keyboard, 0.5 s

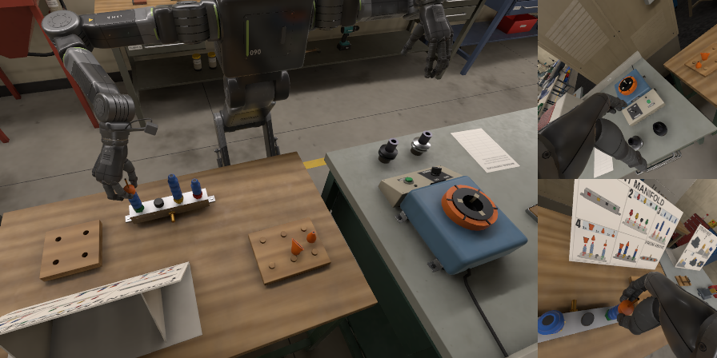R -341 663 471, 9 100 2, -28 4 -96, 19, tips 15 27 125, 24 60 125, 6 62 124, -10 43 56, -22 42 51. L 440 417 771, 0 100 0, -33 0 95, 96, tips 15 12 123, 21 -106 124, 4 -106 125, -13 -107 122, -28 -104 102. Base. Camera 1640, 4 78 62, 100 -6 0

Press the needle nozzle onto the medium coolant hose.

R> r3 s1 x2 thumb -1 -16 4 index 1 7 2 middle 0 5 1 L> s1
